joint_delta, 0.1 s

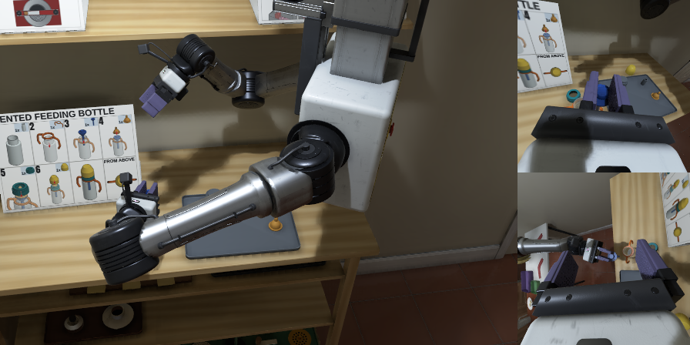R joints 52 14 -42 121 -135 88 48, 495 27 452, 49 61 -62, 50 -78 -38, 94. L joints 80 47 -125 100 -144 -38 27, 468 117 248, 12 -99 -11, -99 -12 0, 20. Torso joints 536. Base. Camera -95 1052 1253, 21 -72 -66, -95 -32 5

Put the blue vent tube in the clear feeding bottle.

L496459508445509484520480
